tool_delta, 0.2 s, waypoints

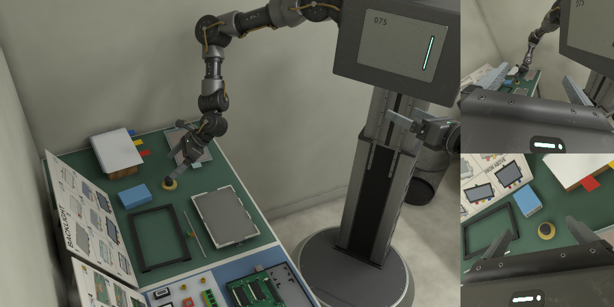R -206 1139 1265, -70 69 -19, -16 10 98, 110. L 415 706 963, -61 9 78, 76 35 55, 110. Base. Camera 1244, 0 65 76, 100 1 0

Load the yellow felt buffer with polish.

R489508501494502490500 L500500499500500500500 B499500500
